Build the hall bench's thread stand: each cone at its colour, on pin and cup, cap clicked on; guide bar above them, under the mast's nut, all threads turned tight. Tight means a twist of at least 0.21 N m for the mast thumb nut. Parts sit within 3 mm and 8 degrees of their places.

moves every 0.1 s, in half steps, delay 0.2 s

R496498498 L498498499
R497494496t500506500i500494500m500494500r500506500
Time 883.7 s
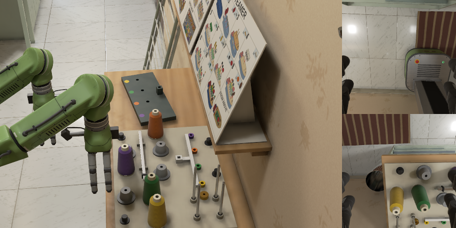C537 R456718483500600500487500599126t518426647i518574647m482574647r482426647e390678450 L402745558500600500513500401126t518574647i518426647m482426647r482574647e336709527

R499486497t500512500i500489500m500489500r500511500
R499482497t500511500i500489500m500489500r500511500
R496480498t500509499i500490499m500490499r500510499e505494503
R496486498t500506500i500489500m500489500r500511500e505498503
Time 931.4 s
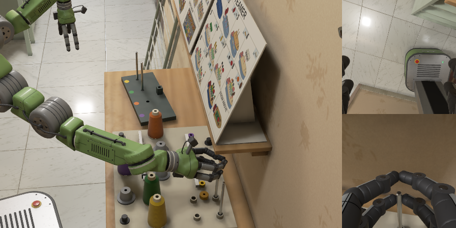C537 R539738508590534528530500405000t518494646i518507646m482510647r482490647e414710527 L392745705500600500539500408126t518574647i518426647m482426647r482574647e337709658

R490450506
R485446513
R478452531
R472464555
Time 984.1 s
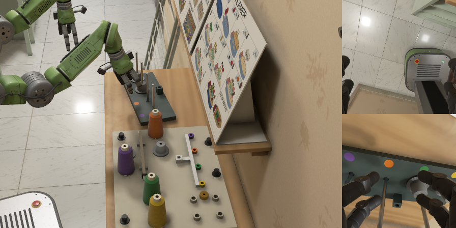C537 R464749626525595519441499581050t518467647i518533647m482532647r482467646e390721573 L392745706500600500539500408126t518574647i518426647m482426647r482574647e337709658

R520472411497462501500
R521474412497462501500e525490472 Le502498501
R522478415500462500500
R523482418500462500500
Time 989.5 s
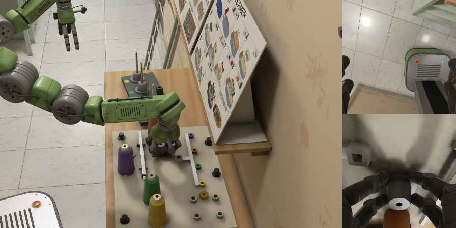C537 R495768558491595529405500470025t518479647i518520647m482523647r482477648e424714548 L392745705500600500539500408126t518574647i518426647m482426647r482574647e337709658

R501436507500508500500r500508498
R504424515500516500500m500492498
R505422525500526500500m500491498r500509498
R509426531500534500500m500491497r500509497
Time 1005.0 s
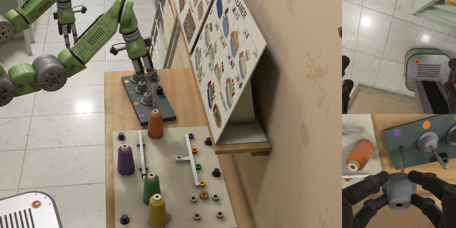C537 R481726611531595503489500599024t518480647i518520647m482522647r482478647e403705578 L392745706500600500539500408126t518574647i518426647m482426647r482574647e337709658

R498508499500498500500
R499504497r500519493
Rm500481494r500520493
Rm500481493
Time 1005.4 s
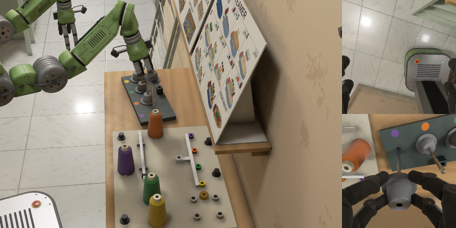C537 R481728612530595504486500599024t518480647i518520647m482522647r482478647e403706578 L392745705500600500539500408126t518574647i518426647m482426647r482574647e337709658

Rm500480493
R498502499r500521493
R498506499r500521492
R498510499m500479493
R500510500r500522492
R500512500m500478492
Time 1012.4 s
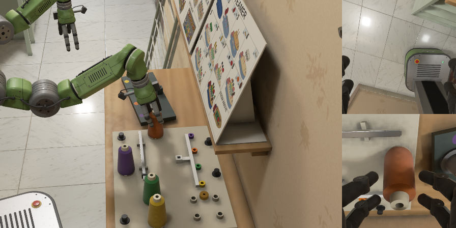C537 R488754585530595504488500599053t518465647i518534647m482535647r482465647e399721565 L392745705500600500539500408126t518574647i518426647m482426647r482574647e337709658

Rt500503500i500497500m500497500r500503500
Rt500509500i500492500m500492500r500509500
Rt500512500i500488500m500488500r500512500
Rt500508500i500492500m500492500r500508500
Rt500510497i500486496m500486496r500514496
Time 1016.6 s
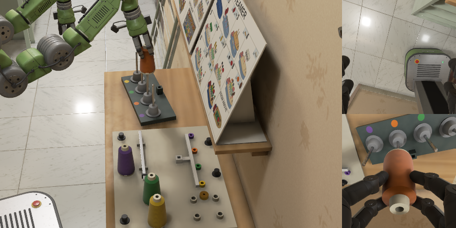C537 R479715632527596504487499599026t519480646i518522646m482520645r482480645e408692589 L392745706500600500539500408126t518574647i518426647m482426647r482574647e337709658

R499508497501500503500
R499512497
R499522497
R496534498
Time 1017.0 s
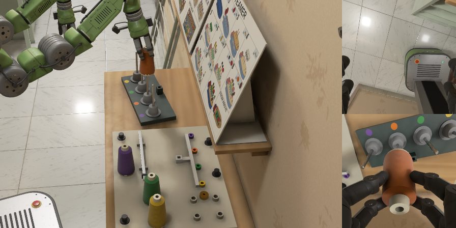C537 R479718632524597504487499599026t519480646i518522646m482520645r482480645e408692589 L392745706500600500539500408126t518574647i518426647m482426647r482574647e337709658

R496558498i501474489m501478491r501522491
R497576496i501474489m501478491r501522491
R499586497i501474489m501478491r501522491
R498586499i501474489m501478491r501522491
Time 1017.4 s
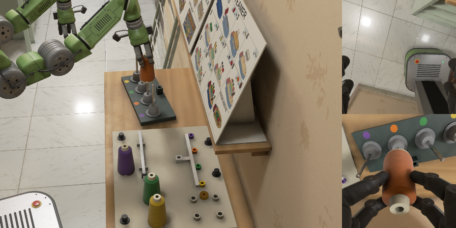C537 R479729632524597504487499599026t519480646i518522646m482520645r482480645e407700588 L392745706500600500539500408126t518574647i518426647m482426647r482574647e337709658

R496578498i501474489m501478491r501522491
R496564498i501474489m501478491r501522491
R497542496i501474489m501478491r501522491
R497528496t499512496i501480492m501483494r501517494
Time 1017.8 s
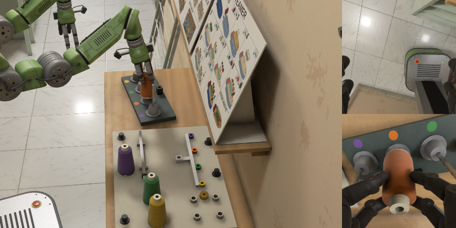C537 R479746632524597504487499599026t519480646i518522646m482520645r482480645e404708586 L392745706500600500539500408126t518574647i518426647m482426647r482574647e337709658

R498512499t500504499i500493498m500494499r500506499
R498502499t500499500i500501500m500501500r500499500
Rt500499500m500501500r500499500
Rt500498500i500502500m500501500r500499500
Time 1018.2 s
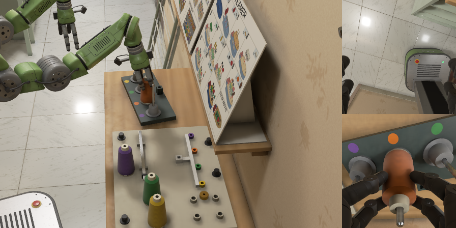C537 R479749632525597504487499599029t519478646i518523646m482522646r482479646e404710585 L392745706500600500539500408126t518574647i518426647m482426647r482574647e337709658

Rt500498500i500502500m500502500r500498500
Rt500494500i500506500m500506500r500494500
Rt499487500i500513500m500513500r500487500
Rt499489500i500510500m500512500
Rt499494500m500508500r500492500
Rm500503501r500497501
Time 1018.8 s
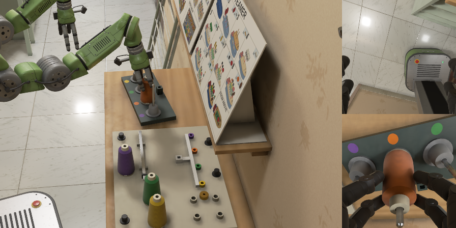C537 R479749632525597504487499599047t519468646i518531646m482530646r482470646e404710585 L392745706500600500539500408126t518574647i518426647m482426647r482574647e337709658

hold
hold
hold
R496480498
R495460497
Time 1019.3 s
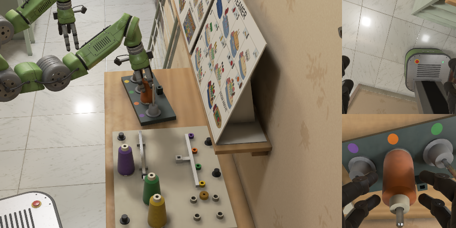C537 R479749632525597504487499599054t518465646i518535646m482535647r482465647e404710585 L392745706500600500539500408126t518574647i518426647m482426647r482574647e337709658

R492438494500498500500
R490428488
R495434475500496500500
R500450455500492500500
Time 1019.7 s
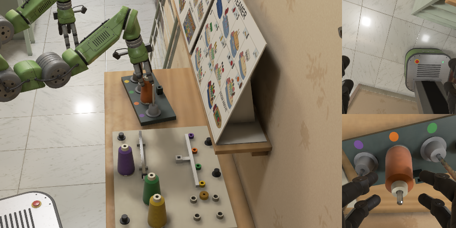C537 R478738631525597505486499599054t518465646i518535646m482535647r482465647e404706586 L392745706500600500539500408126t518574647i518426647m482426647r482574647e337709658

R504470428499488502500
R506480407499486502500
R508494394499484502500
R509500388499482502500
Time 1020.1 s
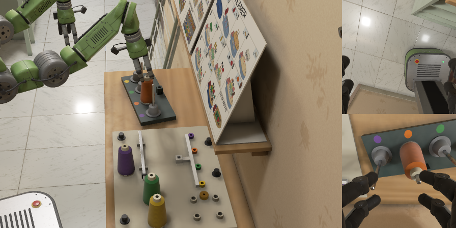C537 R479731618524597507479499598054t518465646i518535646m482535647r482465647e403704579 L392745706500600500539500408126t518574647i518426647m482426647r482574647e337709658

R512504387499482502500e495504448 Le502502501
R513506388499482502500
R514508391496482503500
R515506389496482503500
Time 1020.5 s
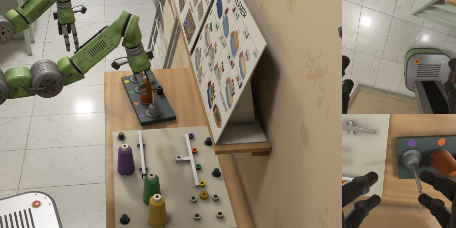C537 R481731595522597510466498594054t518465646i518535646m482535647r482465647e402706568 L392745705500600500539500408126t518574647i518426647m482426647r482574647e337709658

R515504389496482503500
R515502389498482504500
R515502389498482504500
R515500389496482503500
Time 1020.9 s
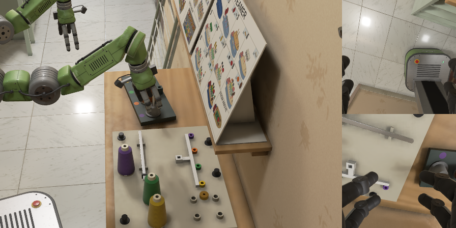C537 R485733572519598511454499589054t518465646i518535646m482535647r482465647e404706559 L392745705500600500539500408126t518574647i518426647m482426647r482574647e337709658

R513500388496482503500
R513500390496482503500
R512498392496482503500
R510498391495482502500
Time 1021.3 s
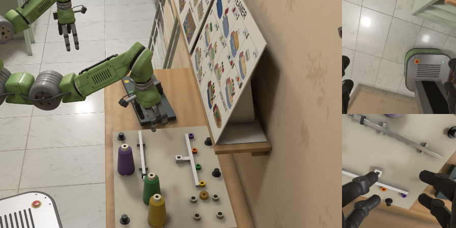C537 R488733549514598512442498582054t518465646i518535646m482535647r482465647e409703550 L392745705500600500539500408126t518574647i518426647m482426647r482574647e337709658

R508496390495480502500
R508496390495480502500
R507494392495482502500
R507496392495484502500
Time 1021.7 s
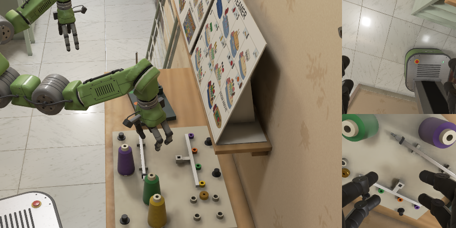C537 R490733526510599512431499573054t518465646i518535646m482535647r482465647e415699539 L392745705500600500539500408126t518574647i518426647m482426647r482574647e337709658

R505494391496482500500
R505494391496482500500e527470442 Le502502501
R506498394496482500500
R507502401496484500500
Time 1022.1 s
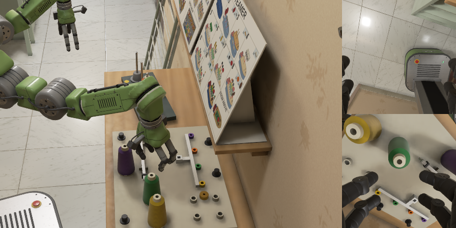C537 R492733503507599511422499563054t518465646i518535646m482535647r482465647e421694527 L392745705500600500539500408126t518574647i518426647m482426647r482574647e337709658

R504512421496486500500
R503522445496490500500
R501532471
R500532487496498498500
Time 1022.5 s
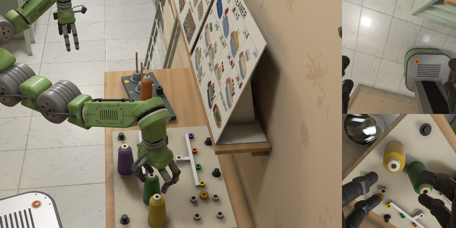C537 R493736486504599510416498554054t518465646i518535646m482535647r482465647e425690518 L392745705500600500539500408126t518574647i518426647m482426647r482574647e337709658

R499520497
R497506501
hold
hold
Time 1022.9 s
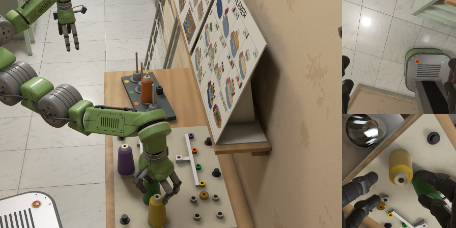C537 R494740484505599509416499554054t518465646i518535646m482535647r482465647e425692517 L392745705500600500539500408126t518574647i518426647m482426647r482574647e337709658

hold
hold
R498496504
R497496505
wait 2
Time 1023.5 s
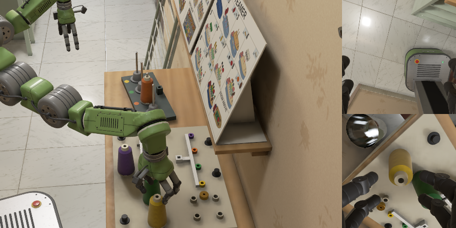C537 R494740484505599509416500554054t518465646i518535646m482535647r482465647e425692517 L392745705500600500539500408126t518574647i518426647m482426647r482574647e337709658

hold
R495516502501500498500
R494536504
R494550504
